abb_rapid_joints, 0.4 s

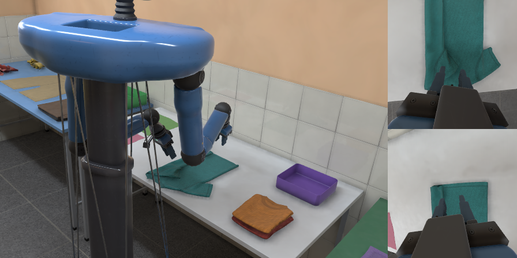R joints 7 7 107 8 -90 16, 559 -243 131, 42 9 -90, -31 -92 -24, 34. L joints -50 -11 125 -2 -88 15, 324 -64 125, 31 -31 -90, -58 -81 8, 35. Torso joints 708. Base. Camera -1140 -636 953, 87 28 -40, 32 -94 5
T_ROB_R: MoveAbsJ [7.0,7.3,106.7,8.2,-89.8,16.2], vmax, fine, tool0;
T_ROB_R: g_MoveTo 33.8;
T_ROB_L: MoveAbsJ [-50.1,-10.8,125.1,-2.0,-88.4,14.9], vmax, fine, tool0;
T_ROB_L: g_MoveTo 34.9;
Set_torso [708.4];
Set_base [0.0,0.0,0.0];

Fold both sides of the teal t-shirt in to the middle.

T_ROB_R: MoveAbsJ [6.9,7.3,106.8,8.1,-89.8,16.3], vmax, fine, tool0;
T_ROB_R: g_MoveTo 34.3;
T_ROB_L: MoveAbsJ [-50.0,-10.9,125.3,-2.0,-88.5,14.8], vmax, fine, tool0;
Set_base [0.0,10.0,-3.2];
